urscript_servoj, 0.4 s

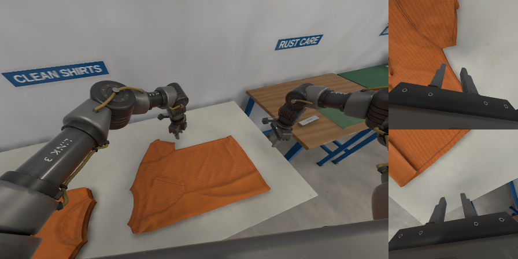R joints 92 51 -116 79 -69 7 -143, 525 -474 124, -5 0 -100, 99 -13 -5, 35. L joints 89 -9 -121 51 -63 13 36, 632 26 122, 10 0 -99, 88 -47 9, 35. Torso joints 820. Base. Head -6 48. Camera 127 -8 715, 67 -7 -74, -10 -99 0
servoj([1.6009, 0.8856, -2.0240, 1.3821, -1.1972, 0.1240, -2.5033]) # right
rq_move(174) # right
servoj([1.5609, -0.1486, -2.1078, 0.8856, -1.0917, 0.2277, 0.6346]) # left
rq_move(173) # left
set_torso([0.820])
set_base([0.000, 0.000, 0.0000])
set_head([-0.1032, 0.8372])

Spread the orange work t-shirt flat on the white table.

servoj([1.5978, 0.8842, -2.0241, 1.3800, -1.1952, 0.1235, -2.5036]) # right
servoj([1.5569, -0.1498, -2.1067, 0.8809, -1.0926, 0.2262, 0.6313]) # left
set_torso([0.780])
set_base([0.000, 0.000, -0.0006])
